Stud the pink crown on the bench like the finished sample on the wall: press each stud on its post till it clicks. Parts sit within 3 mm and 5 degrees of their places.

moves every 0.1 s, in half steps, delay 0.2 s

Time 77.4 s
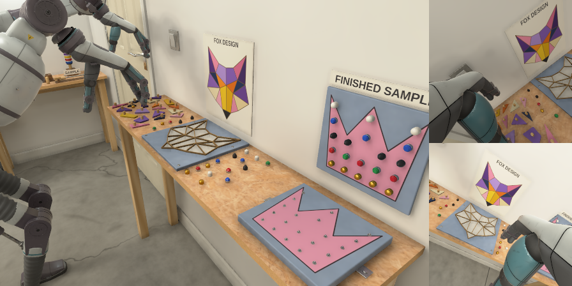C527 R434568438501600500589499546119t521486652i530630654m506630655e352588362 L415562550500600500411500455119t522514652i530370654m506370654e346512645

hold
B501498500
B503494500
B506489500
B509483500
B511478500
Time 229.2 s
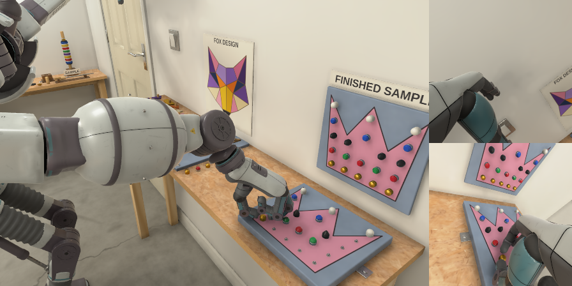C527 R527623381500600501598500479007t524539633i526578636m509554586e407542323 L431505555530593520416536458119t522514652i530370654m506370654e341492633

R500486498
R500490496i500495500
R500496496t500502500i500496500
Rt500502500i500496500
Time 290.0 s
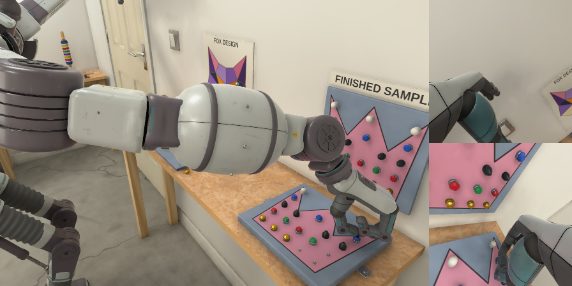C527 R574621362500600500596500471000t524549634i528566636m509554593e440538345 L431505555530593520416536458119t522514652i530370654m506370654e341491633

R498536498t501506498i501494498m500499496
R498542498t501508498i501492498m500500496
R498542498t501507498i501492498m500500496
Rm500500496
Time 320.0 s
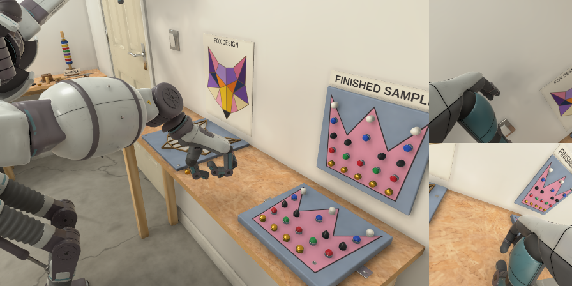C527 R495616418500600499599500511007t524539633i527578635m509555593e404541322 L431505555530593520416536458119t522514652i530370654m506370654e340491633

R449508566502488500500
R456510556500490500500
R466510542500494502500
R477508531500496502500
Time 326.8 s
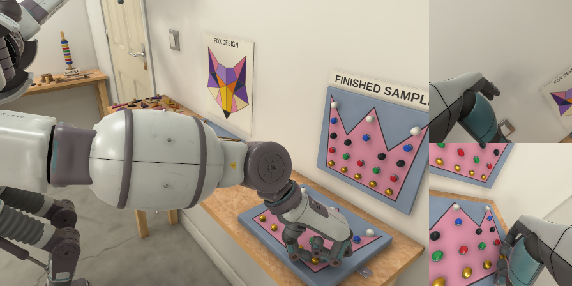C527 R548623349500600500598500480003t524542633i527573635m509556579e414540327 L431505555530593520416536458119t522514652i530370654m506370654e340491633

R500498500t500498500m500498508
R500490500m500498509
R500484500t500503501i500498500m499500511
R500484500t500506501i501495500
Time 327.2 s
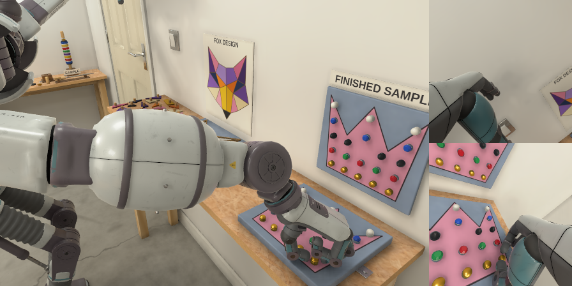C527 R548623349500600500598500480007t524538633i526578635m509554584e414540326 L431505555530593520416536458119t522514652i530370654m506370654e340491633

R500484498i501495500m500501504
R500488498t500504500i500495500
R498496498t500503500i500495500
R498500498500502502500i500495500
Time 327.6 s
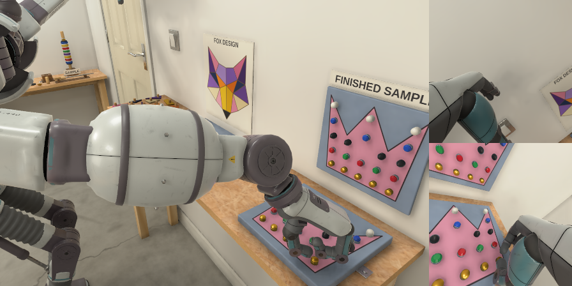C527 R548620349501600500598499480000t524543634i527573636m508554593e413540326 L431505555530593520416536458119t522514652i530370654m506370654e340491633

R500502498t500503500i501495500
R500504500500500500500t500504500i500495500
R500506500t500504500i500497500
R500510500t500501499i500499499
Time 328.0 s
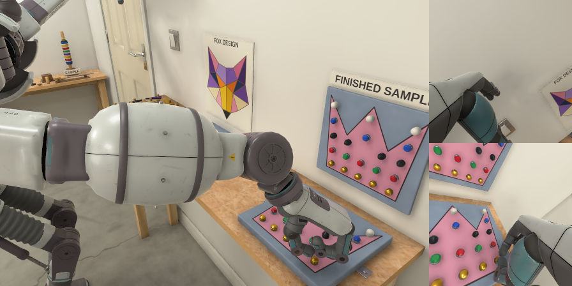C527 R548620349500600500598500479000t524546634i528567636m509555593e413540326 L431505555530593520416536458119t522514652i530370654m506370654e340491633

R500516500t501502498i501497498m500500499
R500522500m500500497
R500528500t501505498i501495498m500499496
R500536498t501508497i501493497m500500496
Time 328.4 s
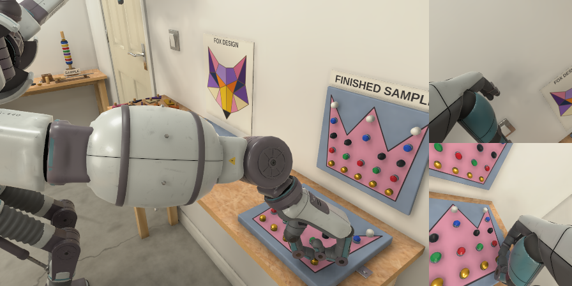C527 R548621349500600500598500479000t524548633i528565634m509555592e414540326 L431505555530593520416536458119t522514652i530370654m506370654e340491633

R500542498m500500496
R500540498i501493498m500500496
Rm500500496
Rm500500496
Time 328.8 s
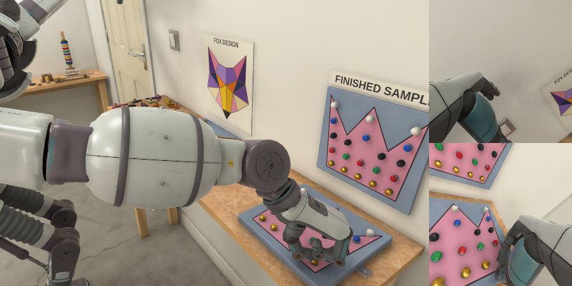C527 R548622349501600500598499479000t523549631i528564632m509554587e414540327 L430504556530593520416536458119t522514652i530370654m506370654e340491633

hold
R500536496m500500496
R500520496
R500498498
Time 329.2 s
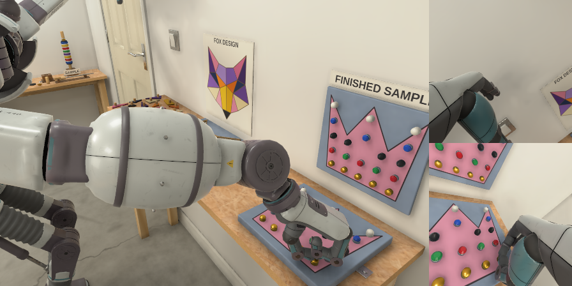C527 R548622349501600500598499479000t523549631i528564632m509554582e414540327 L430505556530593520416536458119t522514652i530370654m506370654e340491633

R500468498t502500500i500501500m500500502
R498434496500498500500t501488503i498516502m500500507
R486408493500494500500t501480501i497525501m500500511e473502487
R475404485500492500500t500480501i497522501m500499509e463506484 Le500504502
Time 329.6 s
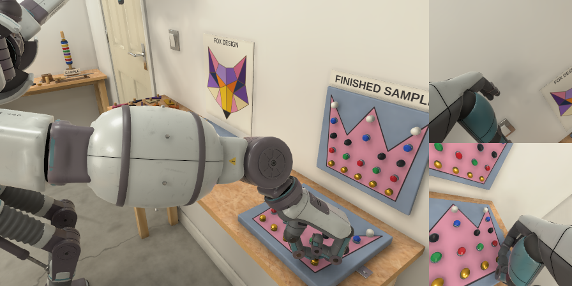C527 R548618348500600500598500479000t524548632i528565634m509554581e412539325 L432505555530593520416535458119t522514652i530370654m506370654e340491633

R463432476500486500500m500500506
R455462468500480500500
R457490468500482502500t500498500
R465498475502486502500
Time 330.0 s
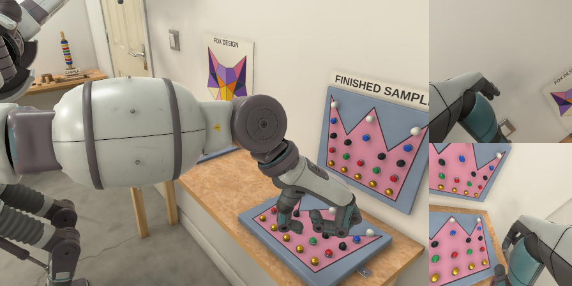C527 R541601345501600499599499488024t524528633i525590635m509554592e402541321 L431504555530593520416536458119t522514652i530370654m506370654e340492633

R481500489
R494500496
hold
hold
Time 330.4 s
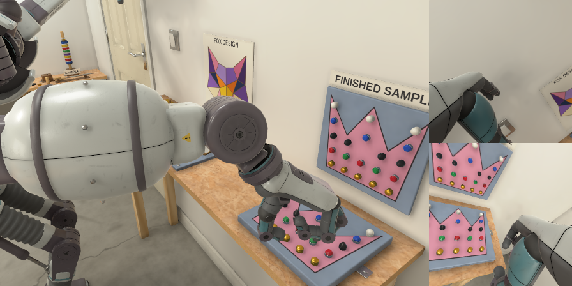C527 R535600340500600500600500496025t524526633i525590635m509554593e397541319 L431504555530593520416536458119t522514652i530370654m506370654e340492633

hold
hold
hold
hold
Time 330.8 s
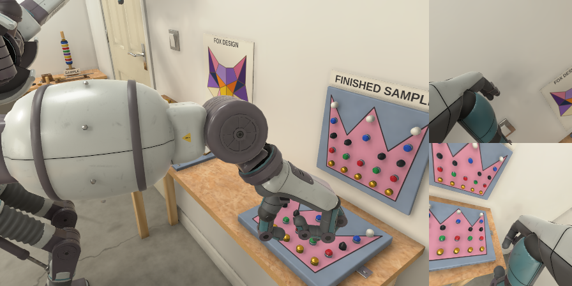C527 R535600340500600500600500496025t524526633i525590635m509554593e397541319 L431505555530593520416536458119t522514652i530370654m506370654e340492633

hold
hold
hold
hold
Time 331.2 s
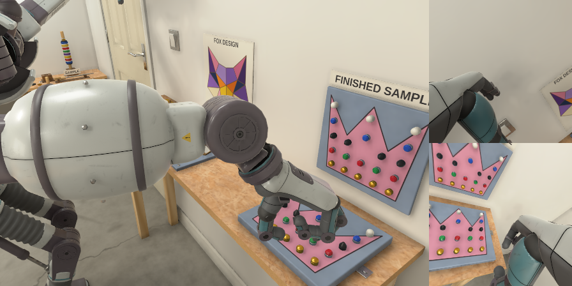C527 R535600340500600500600500496025t524526633i525590635m509554593e397541319 L431505555530593520416536458119t522514652i530370654m506370654e340492633

hold
hold
hold
hold
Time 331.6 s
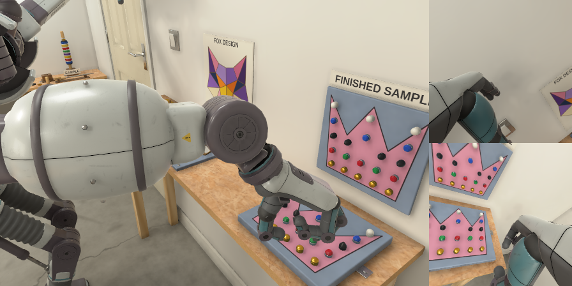C527 R535600340500600500600500496025t524526633i525590635m509554593e397541319 L431505555530593520416536458119t522514652i530370654m506370654e340492633

done
